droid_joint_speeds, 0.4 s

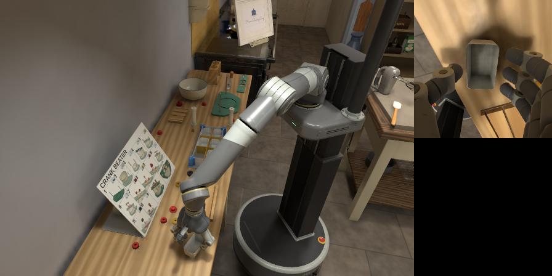R joints -37 72 -20 66 10 54 50, 674 295 62, 2 -2 -100, 63 -78 3, 59, tips 0 -43 176, 30 40 178, 0 40 178, -30 40 178. Torso joints 930. Base. Camera 847 910 1036, -27 -75 -61, -94 33 1

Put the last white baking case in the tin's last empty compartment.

[0.01, 0.06, 0.01, -0.04, 0.01, -0.03, 0.01, 0.61, 0.000, 0.000, 0.000, 0.000, 0.000, 0.000, 0.000, 0.000, 0.000, 0.000, 0.000, 0.000, 0.000, 0.000, 0.000, 0.000]
